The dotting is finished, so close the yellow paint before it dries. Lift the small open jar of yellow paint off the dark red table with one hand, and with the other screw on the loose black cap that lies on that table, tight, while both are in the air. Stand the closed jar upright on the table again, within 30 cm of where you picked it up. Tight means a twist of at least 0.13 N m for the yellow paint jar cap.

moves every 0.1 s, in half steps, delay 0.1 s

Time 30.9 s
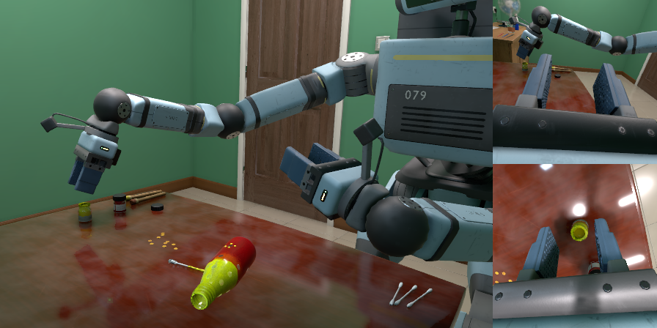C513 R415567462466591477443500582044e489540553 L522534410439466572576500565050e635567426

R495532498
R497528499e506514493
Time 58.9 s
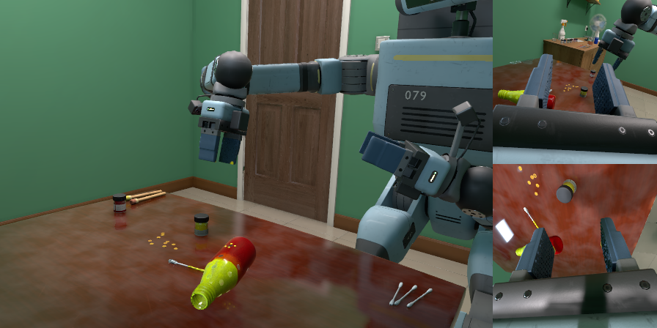C513 R487547457485597481556524579056e480512564 L547529412408466518519500598049e674591431

hold
hold
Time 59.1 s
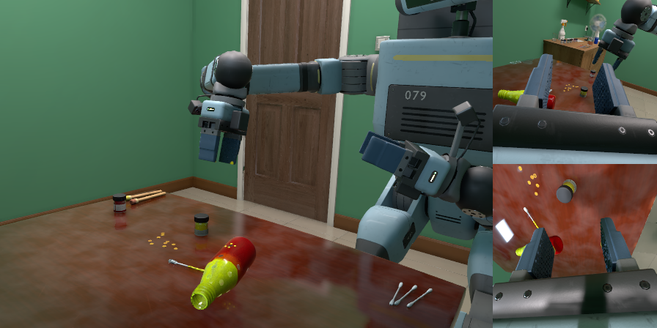C513 R487547457485597481556524579056e480512564 L547529412408466518519500598049e674591431

hold
hold
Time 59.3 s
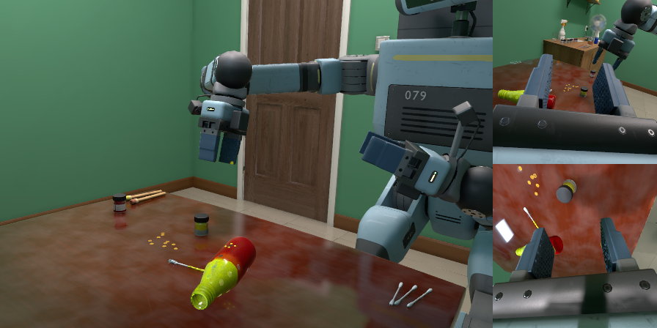C513 R487547457485597481556524579056e480512564 L547529412408466518519500598049e674591431

hold
hold
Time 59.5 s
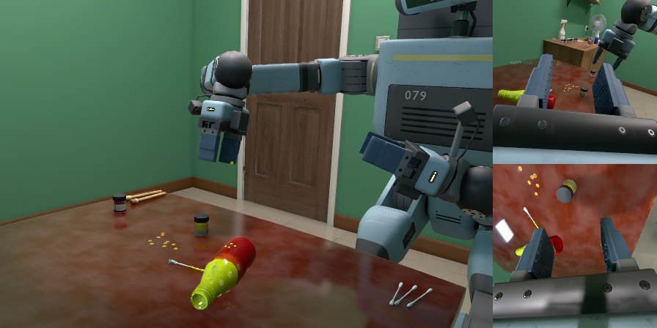C513 R487547457485597481556524579056e480512564 L547529412408466518519500598049e674591431

hold
hold
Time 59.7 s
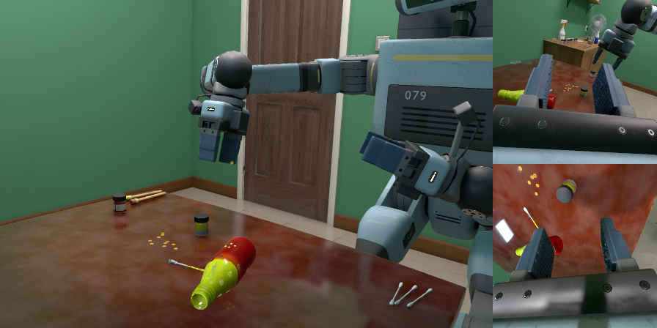C513 R487547457485597481556524579056e480512564 L547529412408466518519500598049e674591431

hold
hold
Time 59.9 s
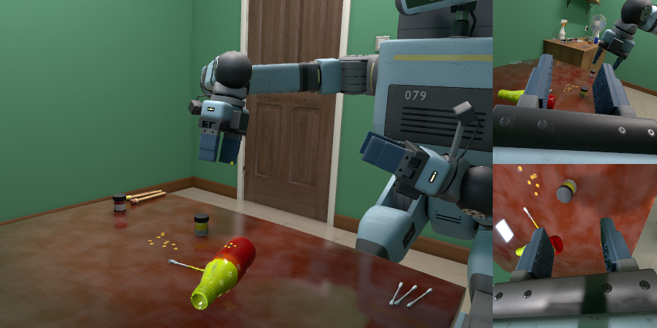C513 R487547457485597481556524579056e480512564 L547529412408466518519500598049e674591431

hold
hold
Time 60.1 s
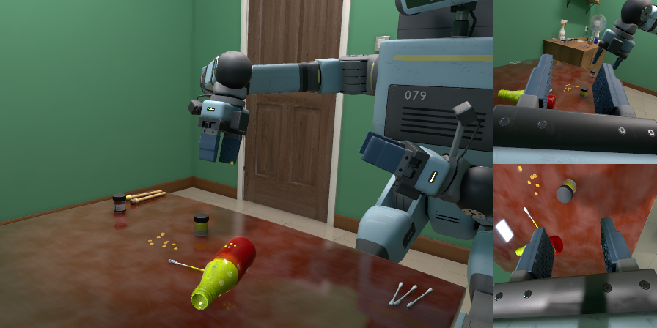C513 R487547457485597481556524579056e480512564 L547529412408466518519500598049e674591431

done
